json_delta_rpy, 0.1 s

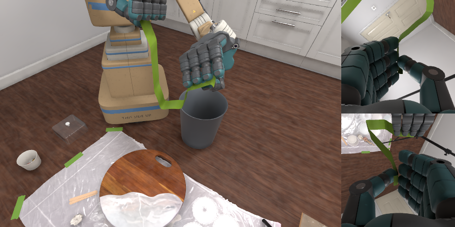R 806 105 960, 56 30 -77, 38 73 57, 2, tips 0 -16 180, 43 11 184, 14 11 184, -14 11 184, -43 11 184. L 859 243 814, 88 -47 1, 27 50 -82, 0, tips 0 12 180, 43 -9 182, 14 -9 182, -14 -9 182, -43 -9 182. Camera 1235 99 1095, -69 11 -72, 15 99 0

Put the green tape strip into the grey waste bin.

{"right": {"grip": 0.05, "index": {"index_x": 0.0, "index_y": 1.0, "index_z": 0.7}, "middle": {"middle_x": 0.0, "middle_y": 1.0, "middle_z": 0.7}, "ring": {"ring_x": 0.0, "ring_y": 1.0, "ring_z": 0.7}, "little": {"little_x": 0.0, "little_y": 1.0, "little_z": 0.7}}, "left": {"thumb": {"thumb_x": 0.0, "thumb_y": 14.9, "thumb_z": 6.8}, "index": {"index_x": 0.0, "index_y": -2.1, "index_z": 0.9}, "middle": {"middle_x": 0.0, "middle_y": -2.1, "middle_z": 0.9}, "ring": {"ring_x": 0.0, "ring_y": -2.1, "ring_z": 0.9}, "little": {"little_x": 0.0, "little_y": -2.0, "little_z": 0.9}}}
